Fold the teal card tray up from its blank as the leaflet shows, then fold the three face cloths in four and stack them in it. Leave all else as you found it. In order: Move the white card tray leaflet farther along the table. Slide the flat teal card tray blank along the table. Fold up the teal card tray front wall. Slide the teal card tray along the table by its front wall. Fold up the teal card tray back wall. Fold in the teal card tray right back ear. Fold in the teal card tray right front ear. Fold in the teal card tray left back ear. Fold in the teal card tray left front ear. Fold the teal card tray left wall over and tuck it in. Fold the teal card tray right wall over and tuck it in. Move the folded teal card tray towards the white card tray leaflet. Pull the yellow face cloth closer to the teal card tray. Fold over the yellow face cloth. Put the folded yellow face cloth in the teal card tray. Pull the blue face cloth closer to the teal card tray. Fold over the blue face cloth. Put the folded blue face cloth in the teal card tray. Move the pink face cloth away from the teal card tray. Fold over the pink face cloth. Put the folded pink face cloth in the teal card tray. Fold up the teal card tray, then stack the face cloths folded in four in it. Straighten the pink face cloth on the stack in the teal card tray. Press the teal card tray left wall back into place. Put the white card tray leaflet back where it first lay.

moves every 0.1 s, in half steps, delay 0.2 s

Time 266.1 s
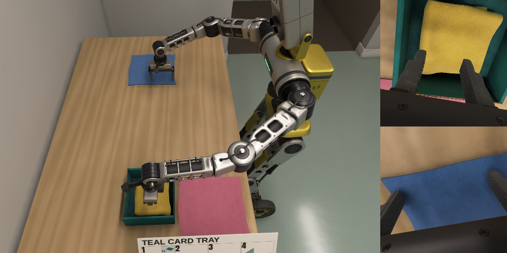C552 R462773551500600500400500496110e530697568 L466747363488599507495493600045e544689371

hold
hold
L500500500
L500500500500500500514
L504498506500506500500
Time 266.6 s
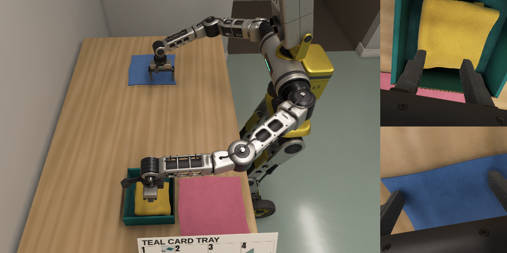C552 R462773551500600500400500496110e530697568 L467745364489599506496493600045e544688371

L509498513498512499500
L515498520497518496500
R500502500 L518498526495524496500
L521496530495528496500
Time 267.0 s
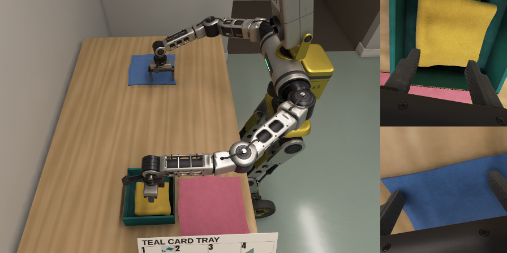C552 R462773551500600500400500496110e530697568 L469745367491599506504494600059e545688370

R502502501 L524496533494532495500
R502502501 L524496533494534493500
R500502500503502499500 L521498534496532494500
R500502500 L521498534495532496500
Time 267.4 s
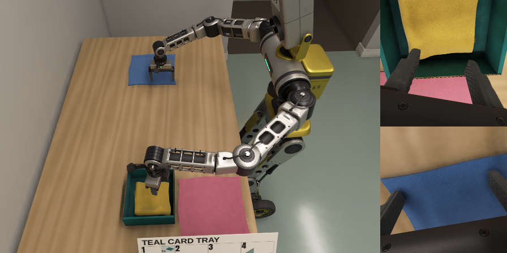C552 R463774551500600500400500496110e530698568 L474744374496600503527498596059e548688367

R500502500500500500500 L522500533495532496500e505494494
R500502500 L520500532497532496500e505490494
L519500531499534497500e504498495
R501502498 L517502530500534500500e504506495
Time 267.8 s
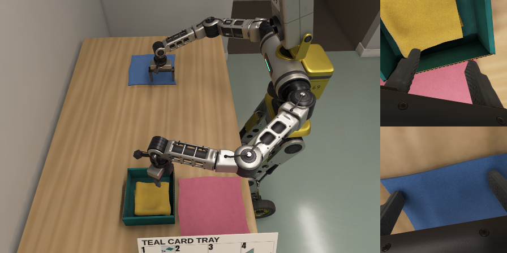C552 R463774551500600500400500497110e530698567 L478744382499600500550500586059e549687366

L516502532500532500500e507500494
L518504533500532500500
R500502500 L517502530500534500500
L518504528501534498500
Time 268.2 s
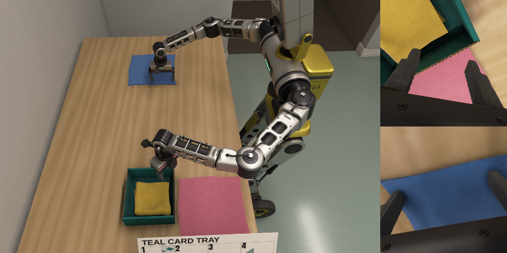C552 R463775551500600500400500497110e530698567 L482744389499600500571501571059e550688365

R500502500 L517506530501532498500
L516506532500532500500
R500502500 L515506529500534500500
R500502500 L515506529500534500500
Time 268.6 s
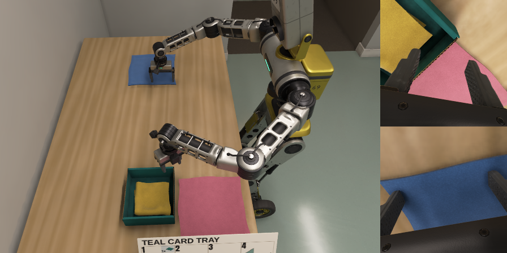C552 R463775551500600500400500497110e530698567 L485745396500600500586500550059e551688365

R500504500 L515508529500534500500
L513510528500532500500
L511510527500532500500
R502504501 L510508525500530500500
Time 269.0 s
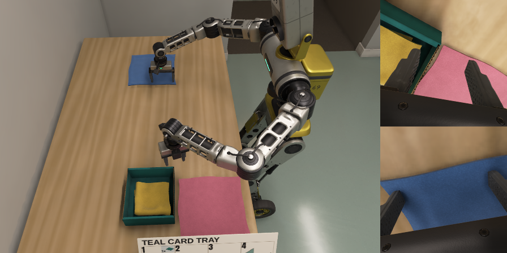C552 R463775551500600500400500497110e530699567 L489747402500600500596500526059e550689365

L508506519500524500500
L505504513501516498500
L505504509501512498500
R500504500 L502502505
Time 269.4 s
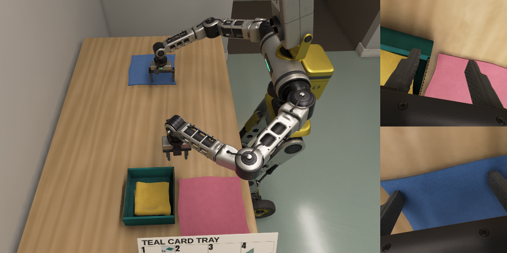C552 R463775551500600500400500497110e530699567 L490749407500600500600500508059e550690366

hold
hold
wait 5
R504506495
R510506483
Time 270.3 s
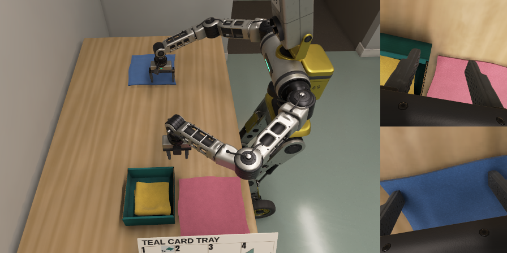C552 R463775551500600500400500497110e530699567 L491749407500600500600500505059e550691366

R517504468
R524504454
R529506443
R533506436
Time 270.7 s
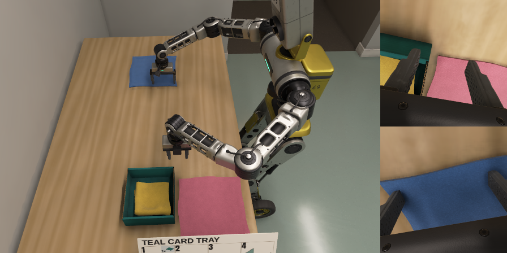C552 R466775545500600501400500497110e530698569 L491749407500600500600500505059e550691366

R535506430
R536506428
R536506428
R536506428501498498500
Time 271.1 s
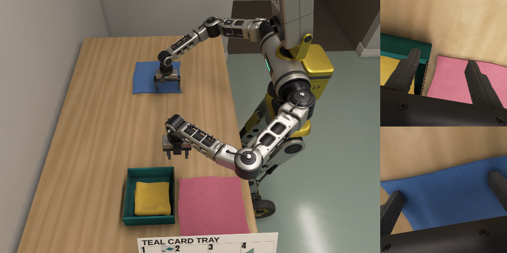C552 R473776530500600501400500497110e531699568 L491749407500600500600500505059e550691366

R536506428
R536506428
R537506431
R537506431498498499500
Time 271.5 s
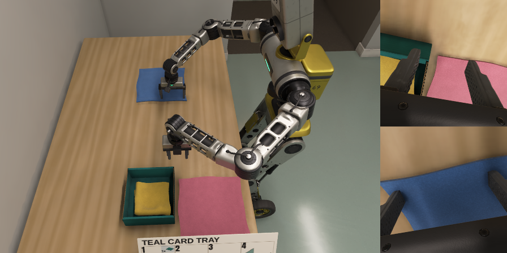C552 R481776515500600501400500496110e529701565 L491749407500600500600500505059e550691366

R536506428
R536506428
R538506429
R538506429
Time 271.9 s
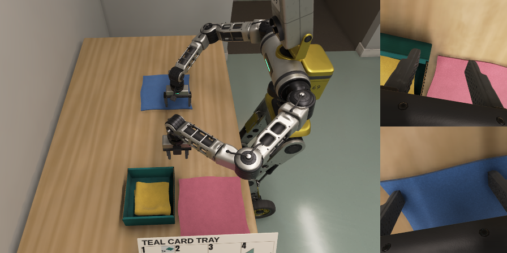C552 R488776500500600501400500496110e527703559 L491749407500600500600500505059e550691366

R536506428
R535506430
R537506431
R538506429
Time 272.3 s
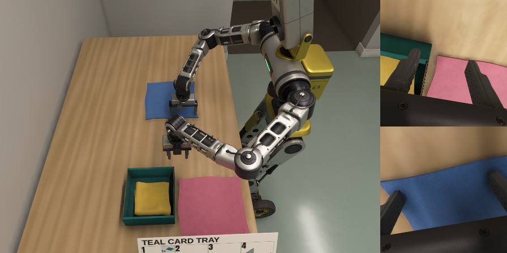C552 R496776485500600501400500496110e524705550 L491749407500600500600500505059e550691366

R536506428
R535506430
R535506430500498500500
R535506430
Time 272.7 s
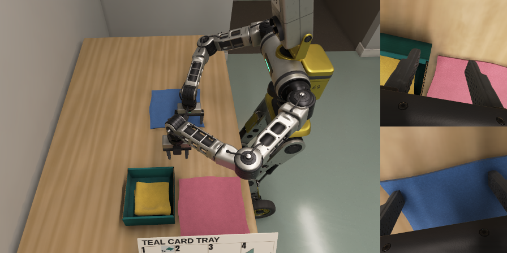C552 R504776470500600501400500496110e523708538 L491749407500600500600500505059e550691366

R538506429
R538506429
R533504434
R529506443
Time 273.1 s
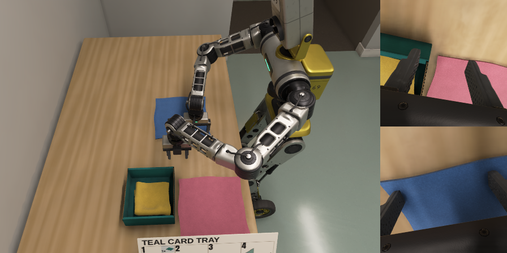C552 R511776455500600501400500495110e523710525 L491749407500600500600500505059e550691366

R523506456
R516504470
R510506483
R504506491
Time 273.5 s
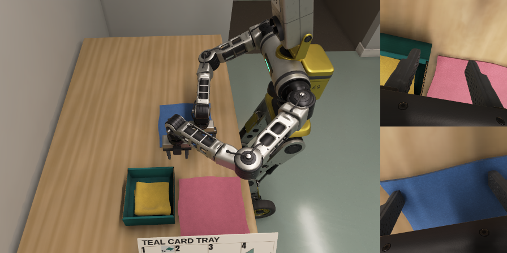C552 R516776446500600501400500495110e525711516 L491749407500600500600500505059e550691366

hold
hold
R501490503498500499500 L504504511
R498474508 L508508521
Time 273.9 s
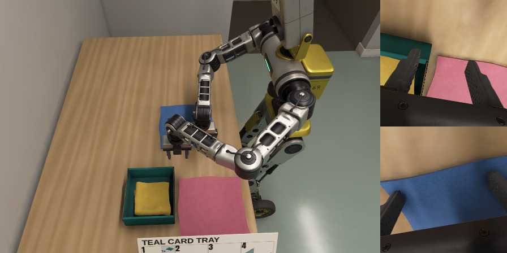C552 R517776445500600501400500495110e525711515 L491749407500600500600500505059e550691366

R488466525 L511514534
R479466545498500499500 L515518543e490504511
R472476564 L518522551e489508515
R467486575 L516524554e483510521
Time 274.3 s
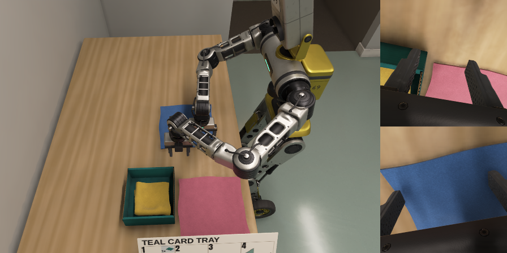C552 R515769450500600499400500495110e523708522 L493752414500600500600500505059e548692368

R465490579 L516528556
R465494579 L516530556
R468500582 L516534554
R470504583500498500500 L515534552501498503500
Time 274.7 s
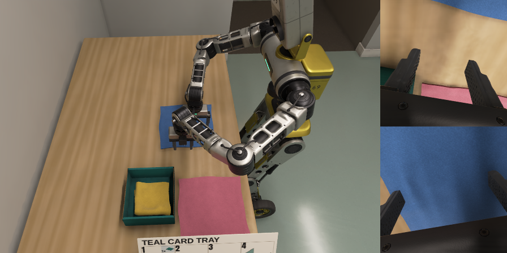C552 R507767467500600499400500495110e522706538 L496758427500600500600500505059e544695373

R474508583 L515536552
R478512580e516492560 L515538549500498500500
R479516572503498499500e515492549 L511534543
R483516560e514494540 L510530536
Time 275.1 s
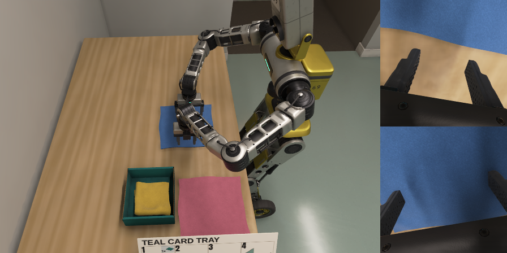C552 R501768486500600499400500494110e525705553 L500766438499600500600501507059e541700379

R488514543500500500500 L506522525
R493510528 L504516515
R498504514 L503508508
hold
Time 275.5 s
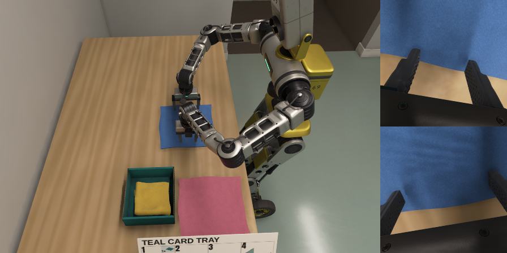C552 R498771496501600499400501493110e528704560 L501771444500600500600500507059e539703384

hold
R500506500500500500460 L500504500500500500496
R500512500500498500460 L498510499
R500518500502498501460 L500518500
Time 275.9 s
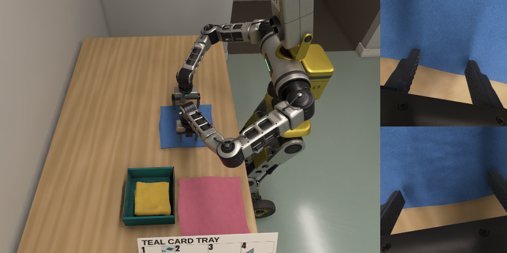C552 R497772496501600499400501493096e528704561 L501771444500600500600500507055e539704384

R498520499 L500520500
R501518498 L500518500
R500514500 L499512502
L499506502500498500500
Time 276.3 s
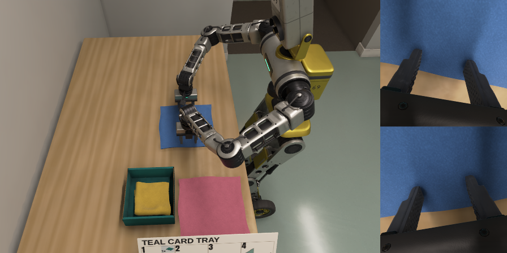C552 R497775496500600500400500492056e528706560 L501775444500600500600500507055e539705385

hold
hold
R500506500500502500492 L500504500500500500492
L500506500
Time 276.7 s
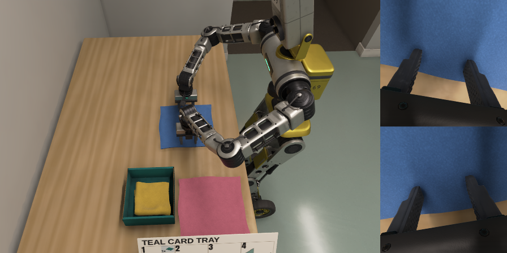C552 R497776496500600500400500492056e528706560 L501776445500600500600500508055e539706385

R500504500500500500500 L500508500501500498492
R502504501500500500492
L500506500500500500492
R500506500500500500492 L500508500
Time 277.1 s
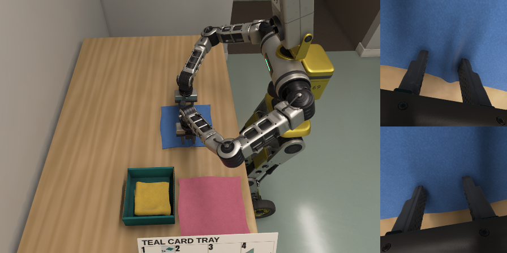C552 R497776496500600500400500493041e528706560 L501776445500600500600500508040e539706385

L501508498500500500492
R499506502500500500492
L503508499501500498492
R499506502500500500492
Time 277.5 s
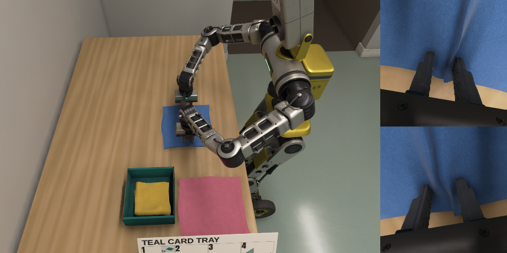C552 R497776496500600500400500492025e528706560 L501776445499600500600501508025e539706385

L503508499498500499492
R499506502500500500492
L501508498499500497495
R499506502501500498496
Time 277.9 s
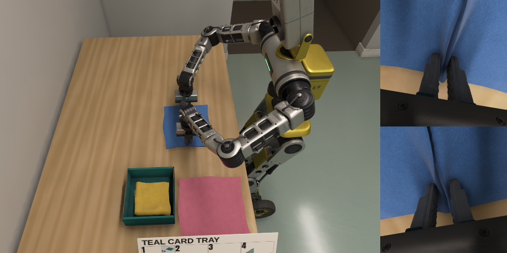C552 R497776496499600500400499492011e528706560 L501776445499600500600501508011e539706385

L501508498500500500497
R499506502500500500497
L503508499501500498497
R501504503500500500497
